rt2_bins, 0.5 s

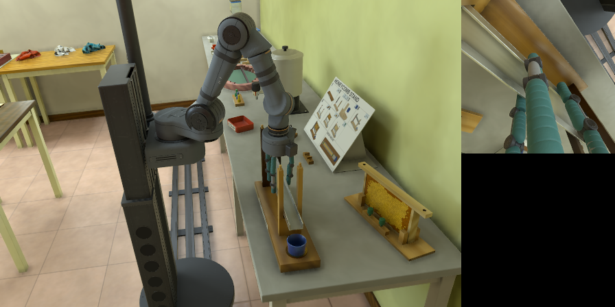R 387 -190 143, -1 9 -100, -100 -1 1, 60. Base. Camera 169 -1244 865, 6 87 -49, 99 -10 -7

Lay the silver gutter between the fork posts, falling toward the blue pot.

0 128 128 118 128 128 128 153 128 128 128
